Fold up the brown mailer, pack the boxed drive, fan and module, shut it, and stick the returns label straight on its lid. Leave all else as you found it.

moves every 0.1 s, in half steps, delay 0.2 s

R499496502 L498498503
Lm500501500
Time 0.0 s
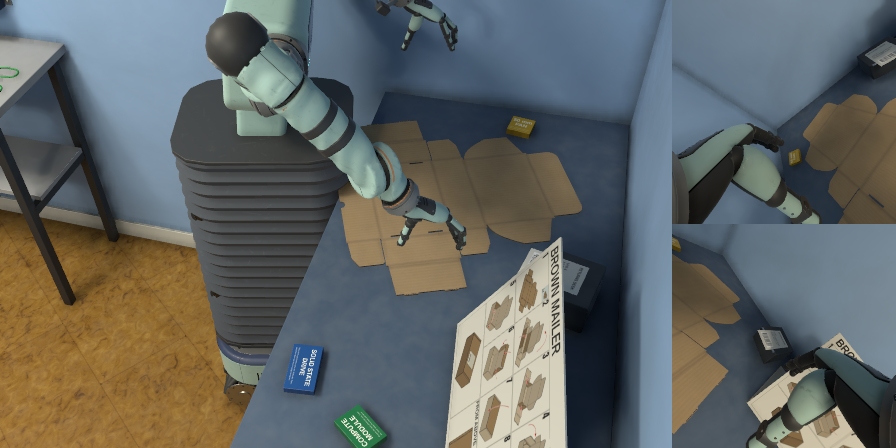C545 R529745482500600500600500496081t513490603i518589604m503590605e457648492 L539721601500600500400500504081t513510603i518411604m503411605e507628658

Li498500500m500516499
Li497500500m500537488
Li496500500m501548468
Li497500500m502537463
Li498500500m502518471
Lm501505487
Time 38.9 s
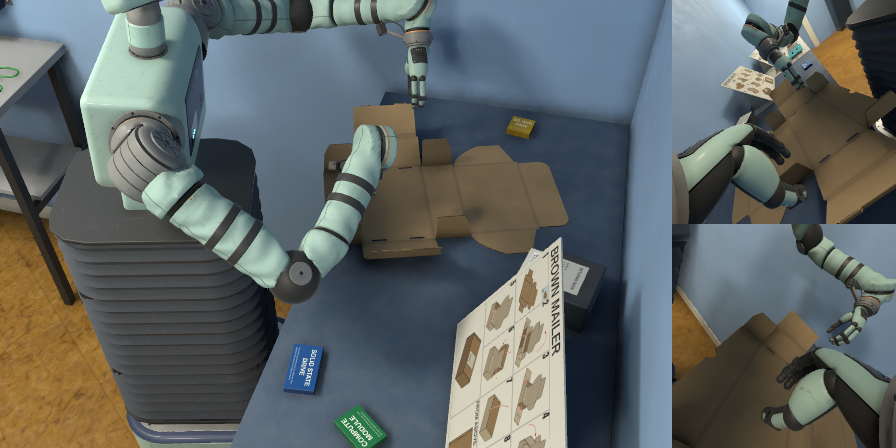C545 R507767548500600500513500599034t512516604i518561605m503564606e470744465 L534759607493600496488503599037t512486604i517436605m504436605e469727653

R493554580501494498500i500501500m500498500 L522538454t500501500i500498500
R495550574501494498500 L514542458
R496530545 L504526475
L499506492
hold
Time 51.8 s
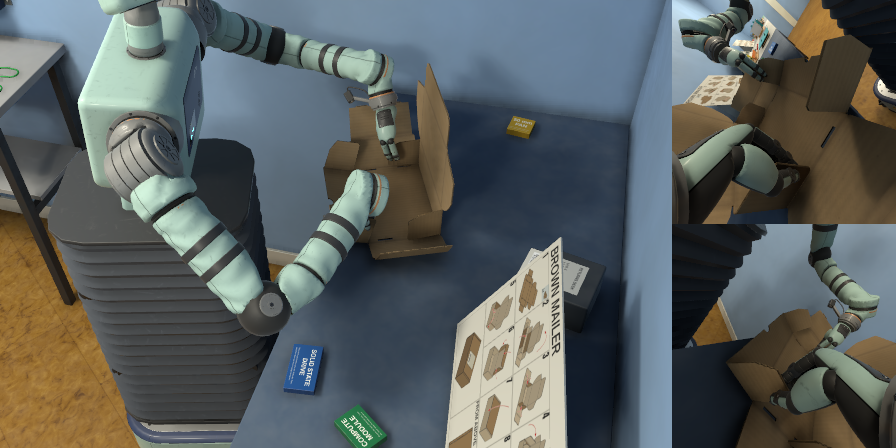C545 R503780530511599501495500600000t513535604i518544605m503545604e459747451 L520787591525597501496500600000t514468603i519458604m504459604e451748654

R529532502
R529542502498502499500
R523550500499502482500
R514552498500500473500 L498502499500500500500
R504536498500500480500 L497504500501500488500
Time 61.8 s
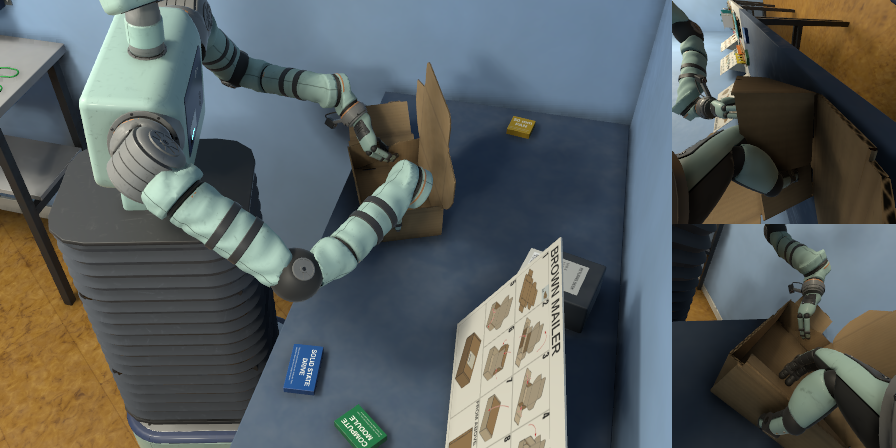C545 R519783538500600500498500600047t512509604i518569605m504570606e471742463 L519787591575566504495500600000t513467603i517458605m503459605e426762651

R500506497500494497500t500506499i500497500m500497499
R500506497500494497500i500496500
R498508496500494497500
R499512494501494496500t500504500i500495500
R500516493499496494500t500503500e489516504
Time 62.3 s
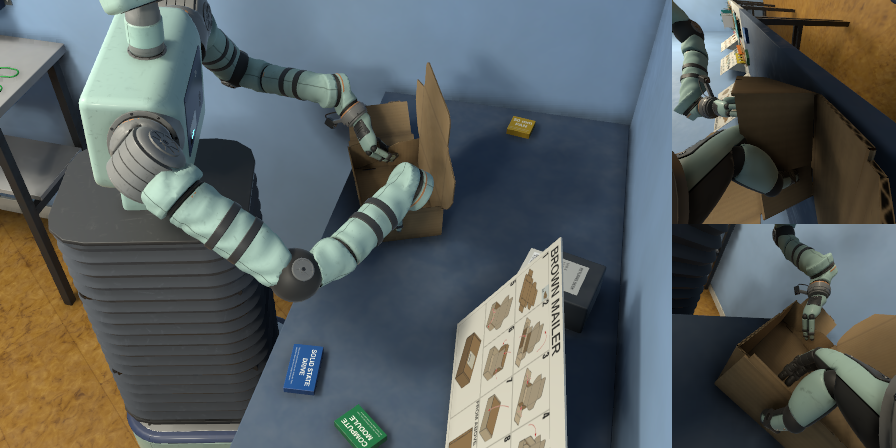C545 R519784537502600500492500600041t513514604i518566605m504568605e471742463 L519787591575566504495500600000t513468603i519458605m503459604e426762651

R503520490499498494500
R504522488500500493500
R505522486499502492500 Lt501474486
R508520483496500492500t500502500i500495500
R509518482496500492500
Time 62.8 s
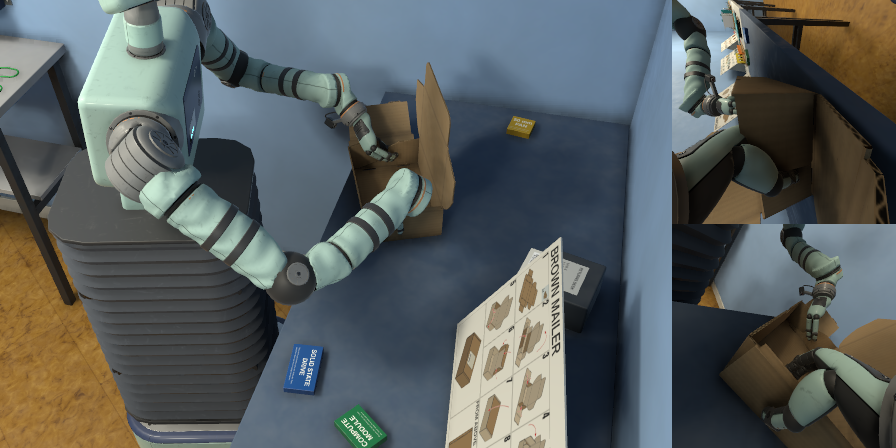C545 R519786536507600502489499599039t513516604i518568605m504568604e468745463 L519787591575566504495500600000t513468604i519458605m503459604e426762651

R509518482
R506512485495502496500
hold
Ri499491500
hold
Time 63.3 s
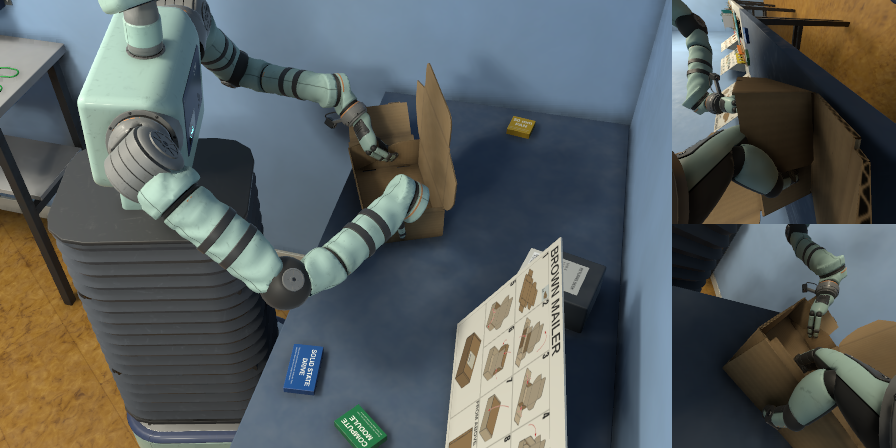C545 R520788534513599503489498599041t513518604i518572605m504571605e467746462 L519787591575566504495500600000t513468603i519459605m503459604e426762651

hold
R501498498500500500500 L501498498500500500500
hold
hold
Rt500502500i500494500m500498500
hold
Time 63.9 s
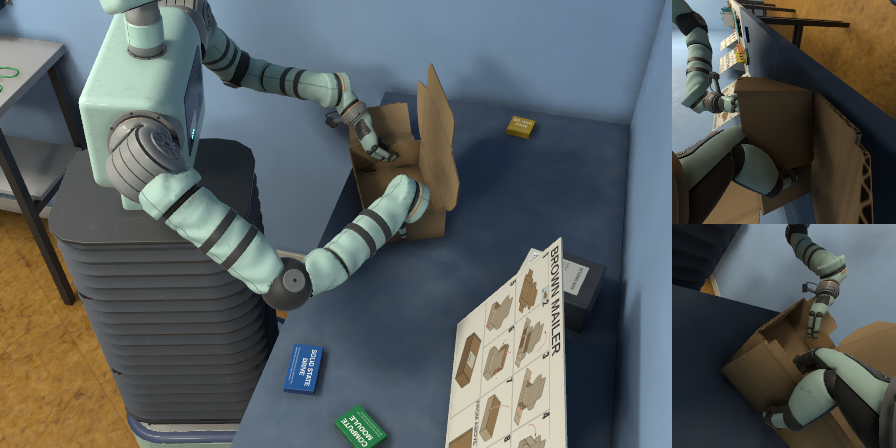C545 R521788535513599504489498599039t513517604i518569605m504569605e467747462 L520787591574567504495499600000t513468603i519459604m503459605e427762651

hold
R499508492497502500500
R498514486496502499500
R500512487t500501500
R500510490496500499500i500493500m500497500
hold
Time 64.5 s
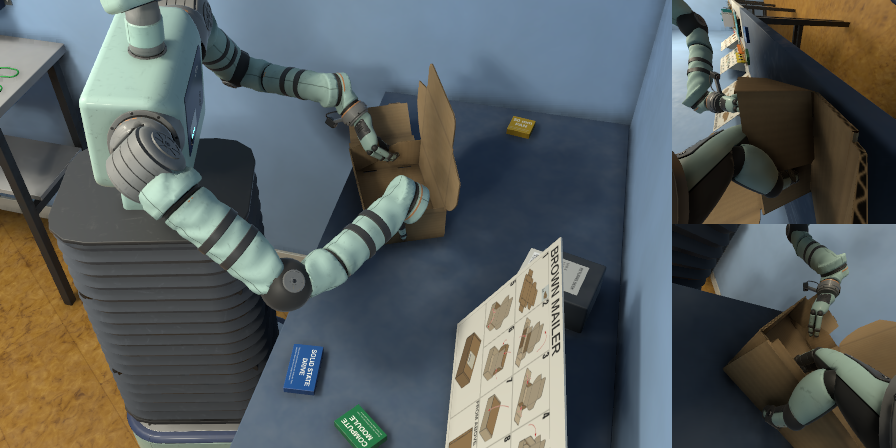C545 R521789534514599503490499599038t513518604i518569605m504569605e466747461 L520787591575566504495500600000t513468603i519459604m503459605e426762651

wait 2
Lt502474487i498513493m501517488
R500498497500500500500 L500498497500500500500
hold
Li500510496m501516489
Ri500495500 Li501509496
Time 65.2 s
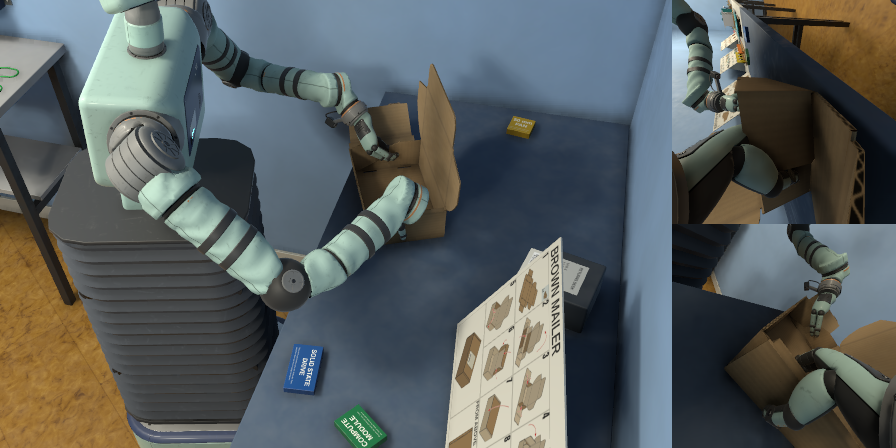C545 R521788534514599503489499599038t513518604i518569605m504569605e466747461 L520787591574567504495499600000t513468603i516459604m504459605e427762651

hold
hold
R499504494m500499500
R500508493497500500500
R500510493496500499500m500498500 Li500511495m501517488
hold
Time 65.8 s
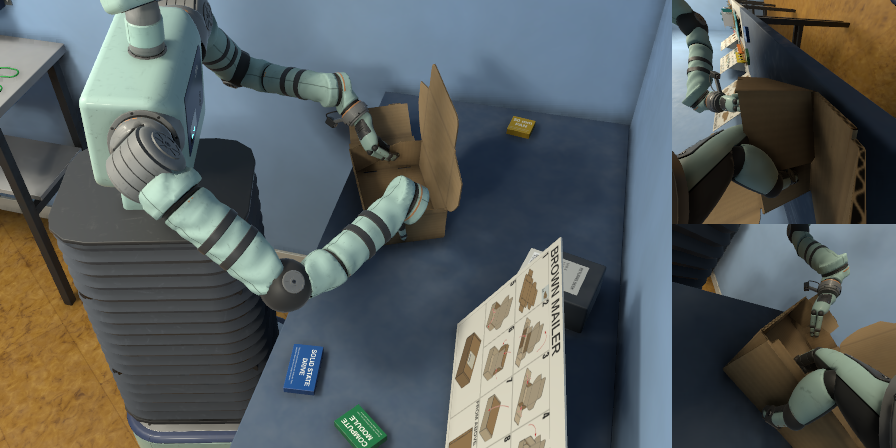C545 R521789534514599503489499599038t513518604i518568606m504568605e466747461 L520787591574567504495499600000t512468603i516458604m503458605e427762651

hold
L498498499i502509496m501516488
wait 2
R498498499500500500500 L498498499500500500500
Li501510495m501517488
hold
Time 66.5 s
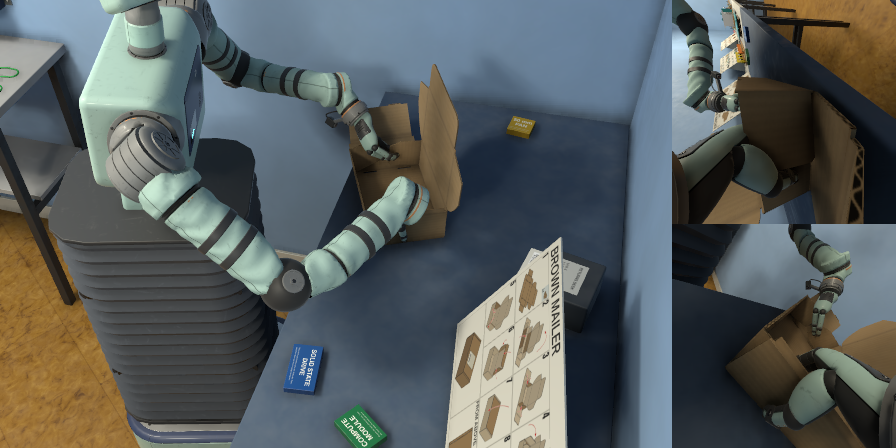C545 R521789534514599502489500599038t513518604i518568606m504568605e466747461 L520787591574567504495499600000t512468603i516458604m504458605e427762651

hold
hold
R499502494
R500504493497500500500
R500504493
hold
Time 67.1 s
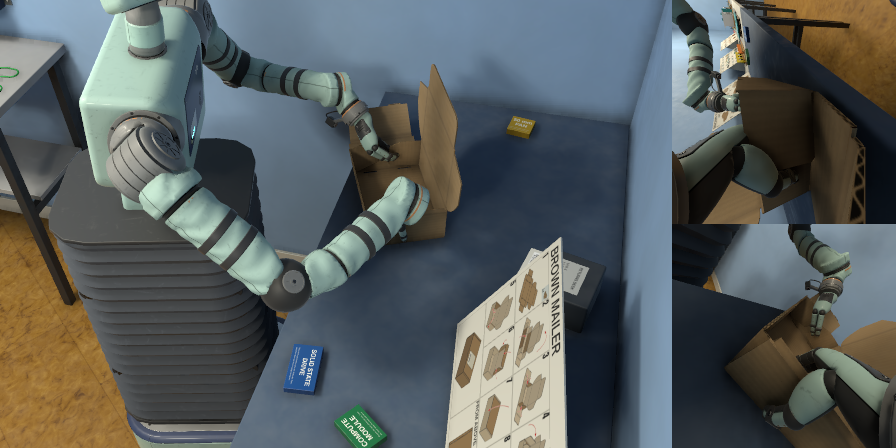C545 R521789533514599502489499599037t513518604i518568606m504568605e466747461 L520787591574567504495499600000t512468603i517458604m504458605e427762651

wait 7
R498498499500500500500 L498498499500500500500
hold
hold
hold
hold
R498502496
R499502494498500499500
R499502494
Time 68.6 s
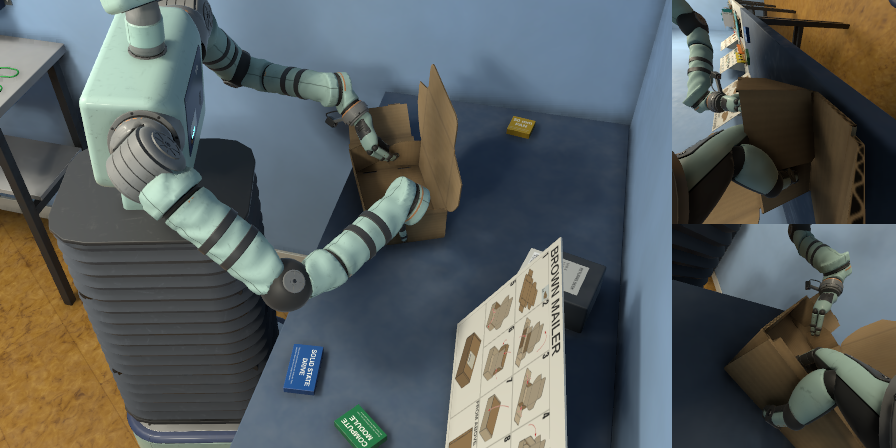C545 R521789533514599502489499599037t513518604i518568606m504568605e466746461 L520787591574567504495499600000t512468603i517458604m504458605e427762651

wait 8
R498498499500500500500 L498498499500500500500
hold
hold
Lt503474487i499511495
hold
hold
hold
R498502496 Li501510496
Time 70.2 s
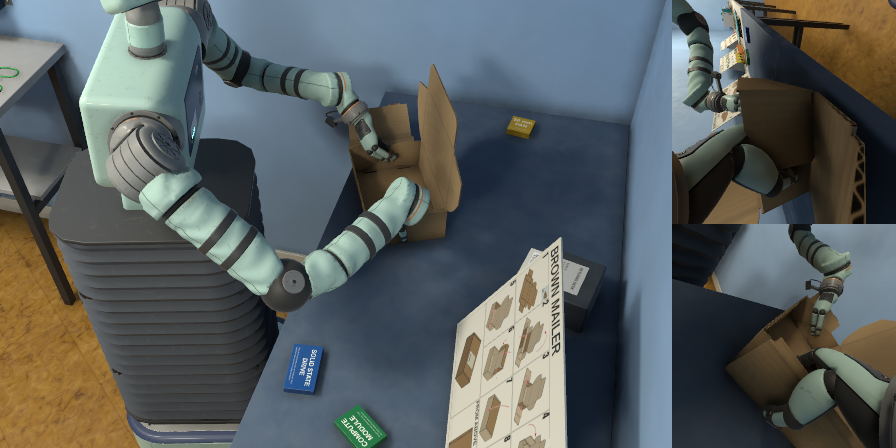C545 R521789533514599502489499599037t513518604i518567606m504567605e466747461 L520787591574568504495499600000t512468603i516458604m504458605e427762651

hold
R500500497497500500500
R500500497 Li499511494
hold
hold
Li502509496
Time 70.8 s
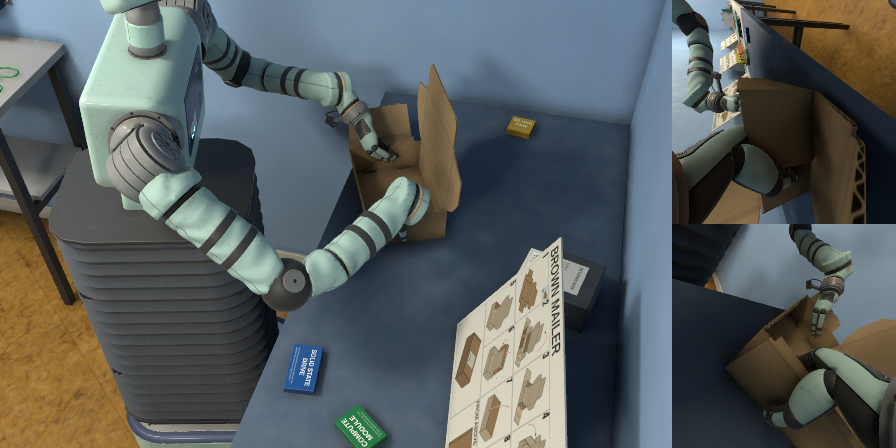C545 R521789533514599501489500599036t513518604i518567606m504567605e466746461 L519787591574568504495499600000t513468603i517458605m504458605e427762651

hold
hold
Li500511495
hold
Li497512494
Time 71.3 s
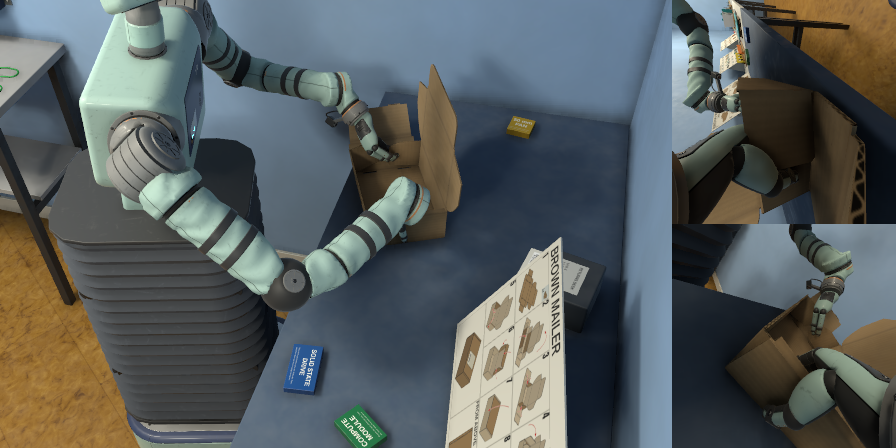C545 R521789533514599501489500599036t513518604i518567606m504567605e466746461 L520787591574568504495499600000t513468603i518458604m504458605e427762651

R498498499500500500500 Lt503473486i494513493
hold
Rt500504499i500493499m500496500
Li498512494
hold
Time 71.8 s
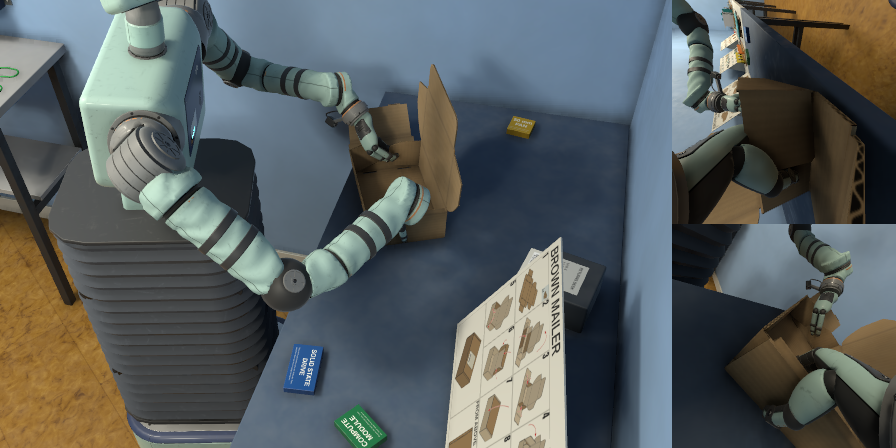C545 R521789533514599502489500599036t513518604i518567606m504567605e466746461 L519787591574568504495499600000t513468603i518459604m504458605e427762651

Rt500504499i500493499 Li500510495m501517487
Rt501505499m500497499 Li502509496
Rt501507499i499491499m500496499
R498498496t501508499m500495499 Li497512494
Rt501509499i499490499
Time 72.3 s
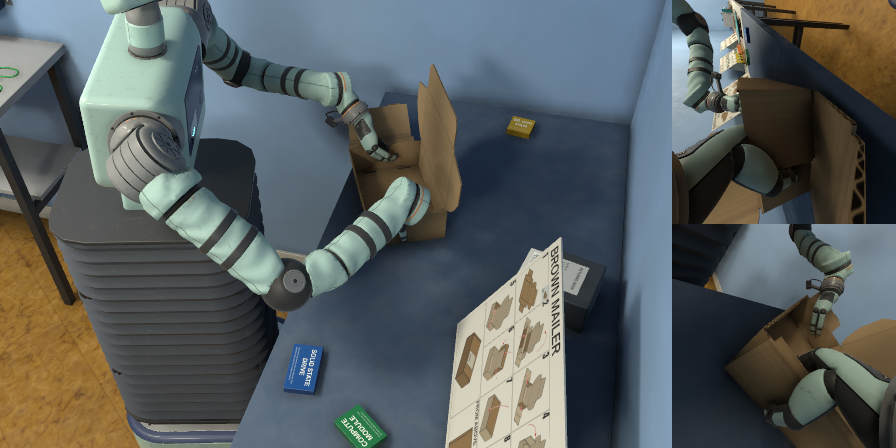C545 R521789533514599502489500599033t513519604i518565605m504565605e466746461 L520787591574568504495499600000t513468603i519458604m504459604e427762651

Rt501510498i500489498m500495499
Rt501511497i500488498m500494499
Rt501513497i500488498m500494499
R498498499t501514497i500487498m500494499
Rt501515496i500487497m500494499 Li496513493m501517488
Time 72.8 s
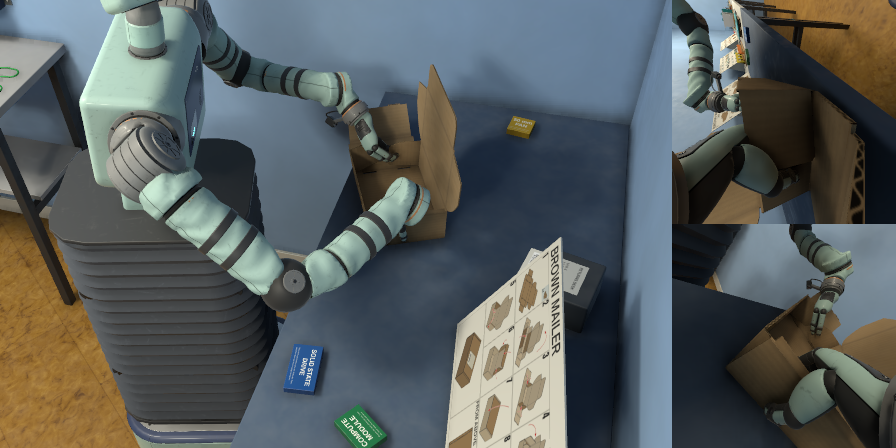C545 R521790533514599501489500599029t513521604i518563605m504563605e466746461 L520787591574568504495499600000t513468603i520459604m504459604e427762651

R498498499t501516496i499486497m500493499
Rt502518495i499485497
Ri499485496m500492498 Lt504473486i498512494
Rt502520494i500484496
hold
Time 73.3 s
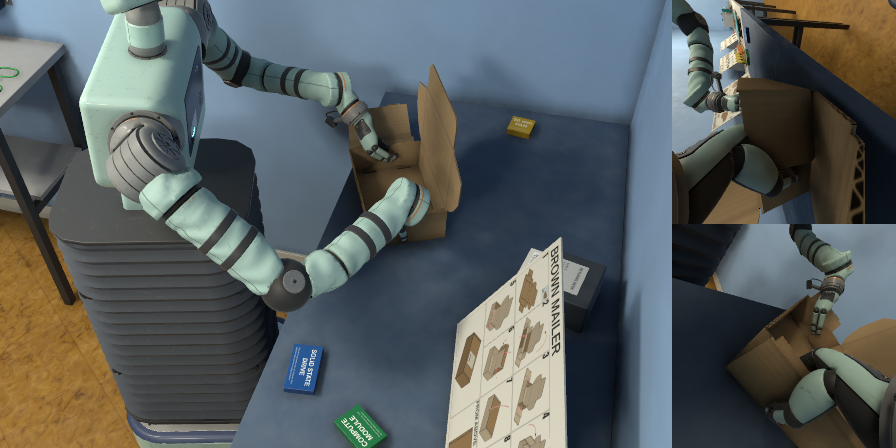C545 R521790533514599501489500599027t513522604i518561605m503562605e466746461 L519787591574568504495499600000t513468603i518459604m504459604e427762651

Rt502522493i499483496m500492498 Li500510495
hold
Rt502523491i499482495m500491497 Li502509496
Rt503524491
Rt503525490i500481494
Li499511495
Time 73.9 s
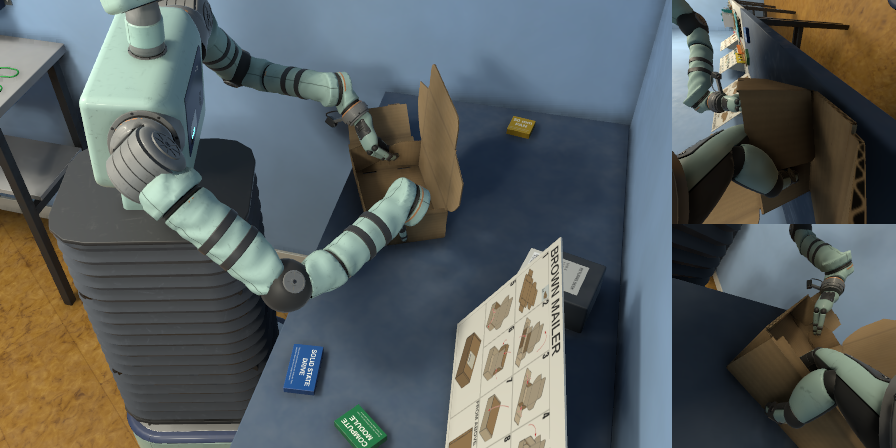C545 R521790533514599501489500599025t512523604i517560606m503561605e466746461 L519787591574568504495499600000t513468603i515458604m504458604e427762651

R497498500500500497500 Lt503473486i498512494
R497498500501500488500t503520493i499484495m501492497
R496498499503500480500t502517495i499486496m501493498
R494498498502500474500t502515495i499487496m500494498 Li500510495
R494500498503500472500t502513496i499488497m500495498
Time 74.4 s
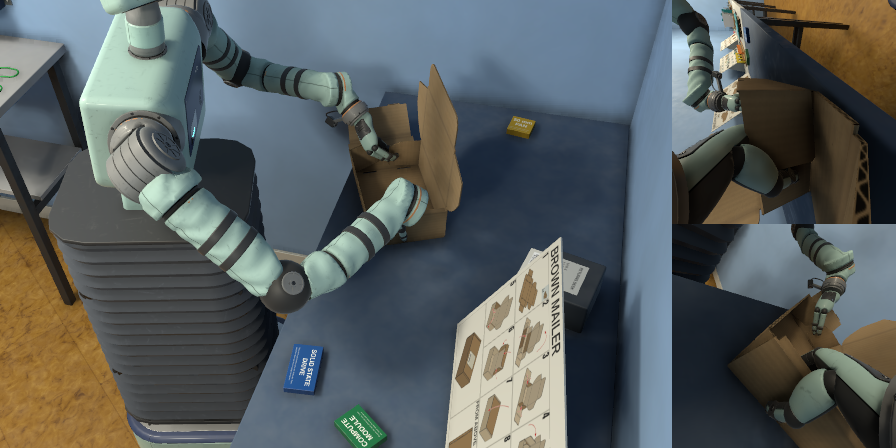C545 R521790533517598502489500599024t513524604i518560606m503560605e465747460 L519787591574568504495499600000t513468603i516458604m504458604e427762651

R496500499503500472500i499488497
R496500499502500474500t502512497i499489498m500496499 Li502509496
R496506499502500481500t502511497
R497512500502500491500m500497499
R498516499501500496500 Li501510495
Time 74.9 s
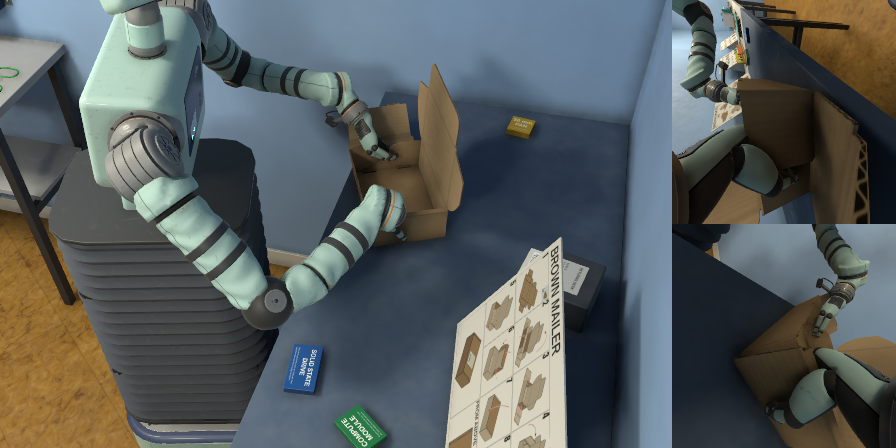C545 R521790533541591504489500599025t513523604i518560605m503560605e457753457 L519787591574568504495499600000t512468603i515458604m504458604e427762651

R498520499498500496500
R500518500t503510498i500491498 L500498500i499511494
R500516500498502499500t502511498 Li497512494
hold
hold
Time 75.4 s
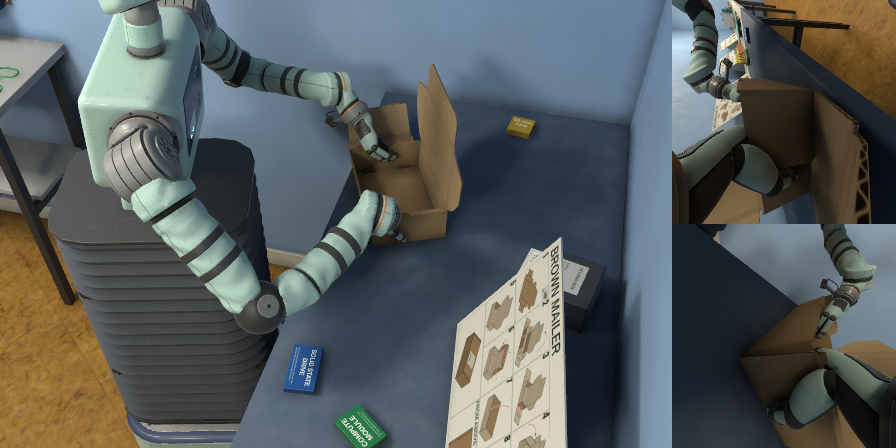C545 R521791533547588505489500599024t512523603i517560605m503559604e455754456 L519787591574567504495499600000t513468603i520458604m504458604e427762651

R500520500 Li500511495
R500526500
hold
R501526498500500497500 L500498500
R501524498 Li497512494
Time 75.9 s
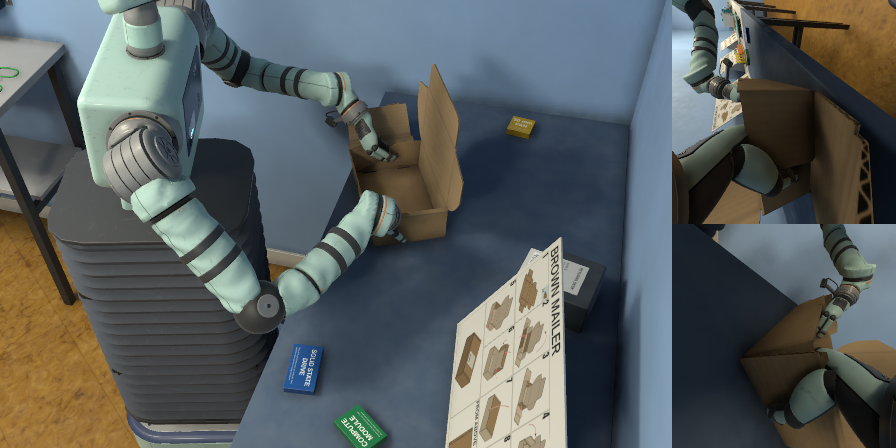C545 R521791533546589505489500599025t511522604i517560605m503559604e455755457 L519786591574567504495499600000t513468603i518458604m504458604e428762651

hold
hold
R501522498 Li495513493
R501514498500500497500t504519494i500486496m500494499
R501502498500500500500t505527490i500480494m500492498
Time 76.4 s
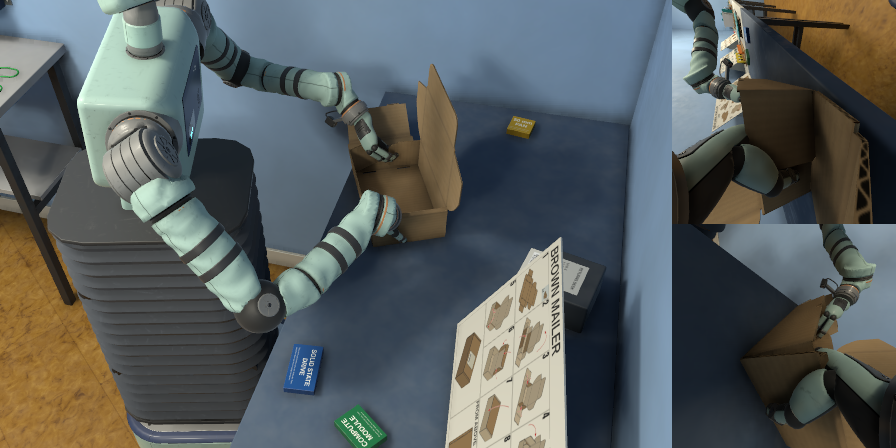C545 R521791533545589505489500599025t511522604i517559605m503559604e455754457 L519786591574567504495499600000t514468603i522459604m504459604e428762651

R501492498500500500500t505527489i500480493m501491498
R500484500500500500500t505527489i499479493m501491498 Li498512494
R497484500
hold
R497494500502500501500
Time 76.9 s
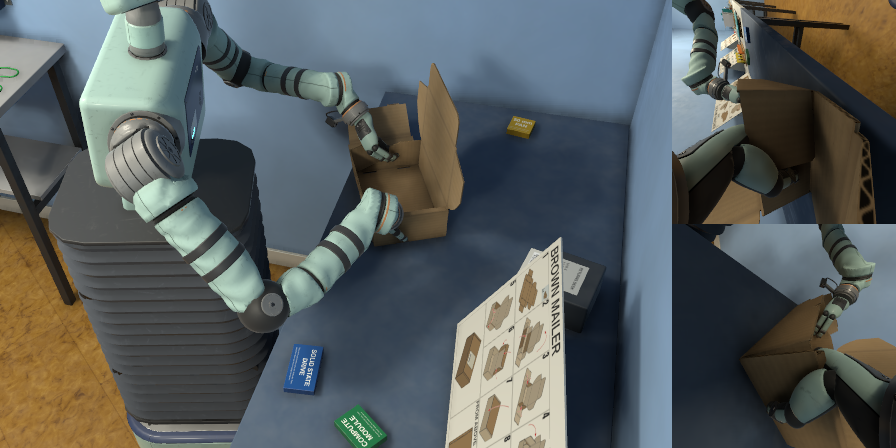C545 R521791533544590504489501599021t511524604i518558605m503558604e456753456 L520787591573568504495499600000t513468603i518458604m504459604e427762651

hold
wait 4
R497496498
hold
hold
R497496500
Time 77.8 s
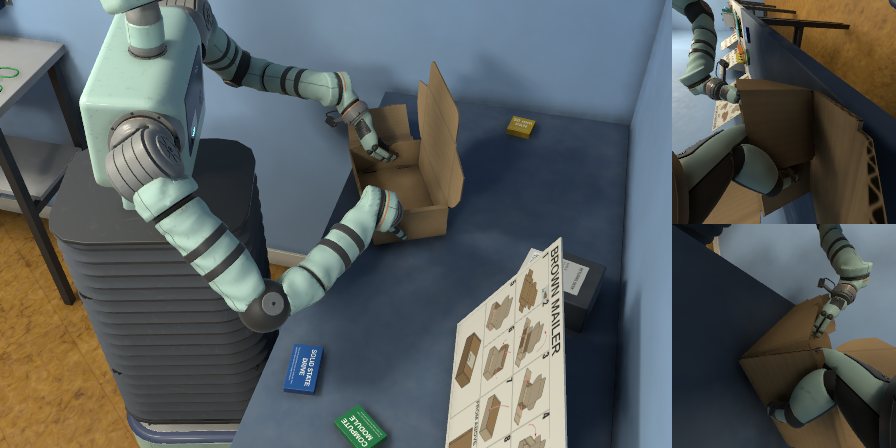C545 R521789533544590504490501599021t511524604i517557605m504557605e457753456 L520786591574568504495499600000t513468603i519458604m504459604e427762651

hold
R497502500501498498500t504523491i500485495m500494497
R498512499502498497500t504520493i500487496m500495498
R498520499504500495500t503517494i500488496m500496498
R497522500501500496500t502515495i499489497m500497499
R496524499498500496500t502514496i499490497
Rt503514496
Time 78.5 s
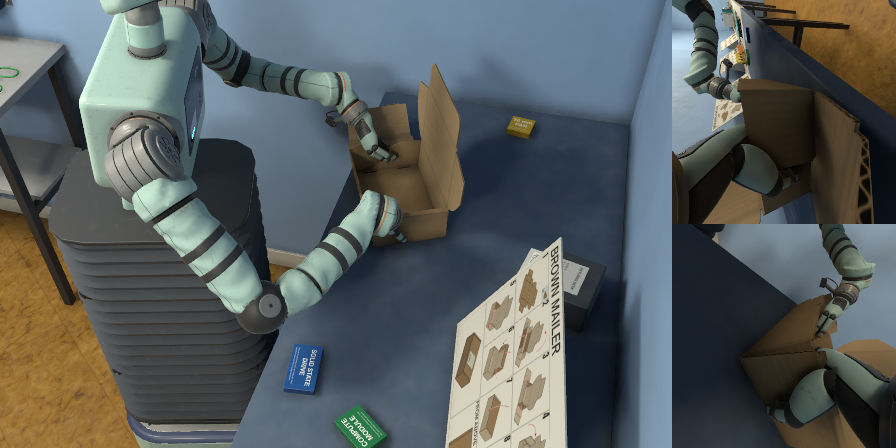C545 R521791533545589505490500599021t511523604i518557605m504557604e455754456 L519786591574567504495499600000t513468603i519458604m504459604e427762651

Rt503513497
Ri500491498m500498500
Rt504512497 Lt504473485i498513493m501516488
R500524497i500492498
R500526497
R498528499 Li500511495
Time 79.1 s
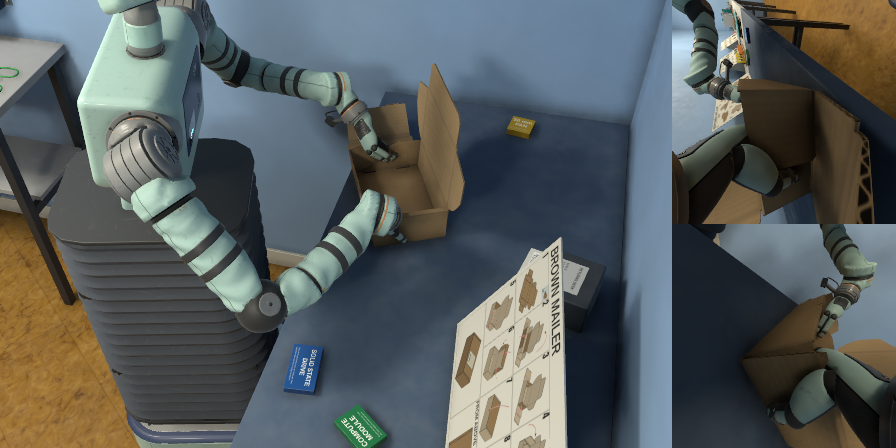C545 R521792533545589505489500599022t510523604i517557605m503557605e456754457 L519786591574567504495499600000t513468603i518458604m504459604e427762651

hold
hold
Lt504474486i499514493m501517488
R500522497t504520494i500487496m500495498
R501514498501500496500t505527489i500482493m500492497
R500510500t505528489i500481493 Li500512494
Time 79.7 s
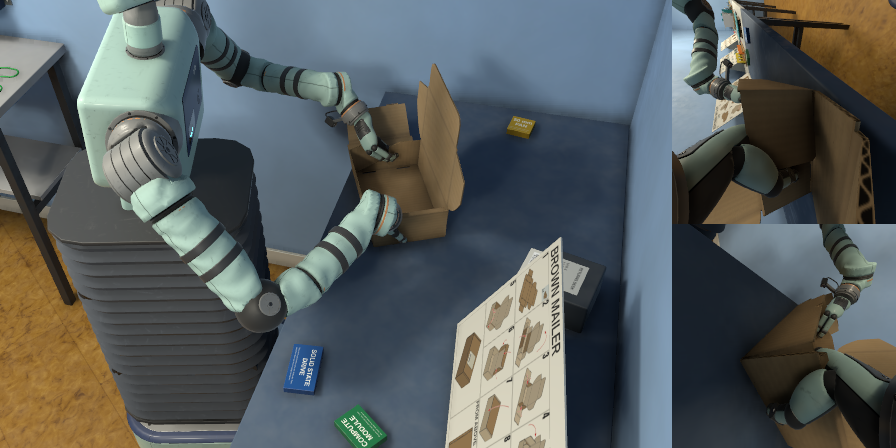C545 R521792533544589505489500599022t510523604i517557605m503557605e456754457 L519786591574567504495499600000t513467603i518457605m504458605e428762651

hold
hold
Li495516491
hold
R498514499t504523492i498486496m500496499e488514506
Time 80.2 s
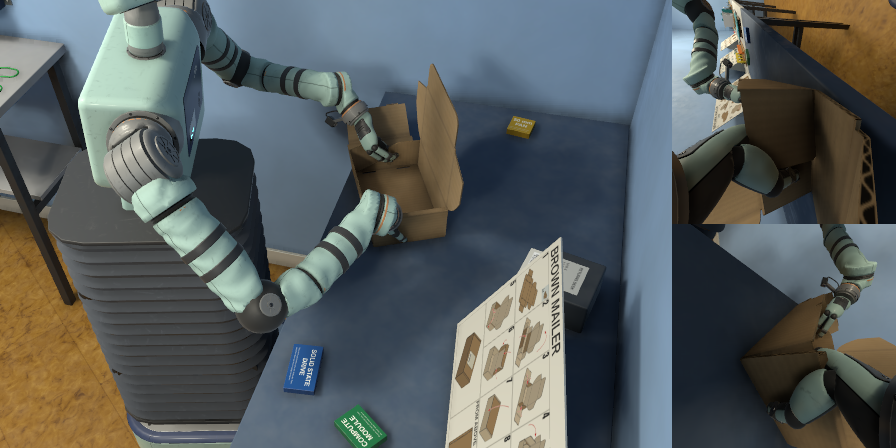C545 R521791533545589504490500599019t510524603i519555605m503555604e456754456 L519786591574567504495499600000t514468603i522459604m504459604e427762651

R498522499t504519493i498488496m500497499 Li498513494m501516489
R500530500502498494500t504517495i499490497
R500538500500498493500t504515495i499491497m501498499 Lt504473486i499512495
R501546498500500493500t504515496i500492498
R503500500500500500500t504514497m500499500 Li499513493m501517488
